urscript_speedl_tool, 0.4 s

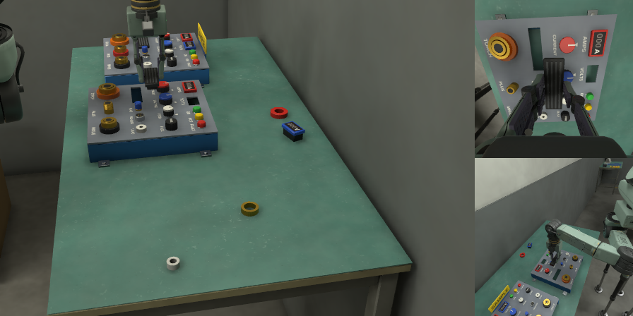R -195 532 1250, 0 100 -1, 99 0 16, 31. Base. Camera 664, 0 52 85, 100 -1 0

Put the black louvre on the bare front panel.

speedl(in_tool([0.123, -0.088, 0.076, -0.02, 0.00, -0.07]), a=5)
rq_move(255)
set_base([0.000, 0.000, 0.000])
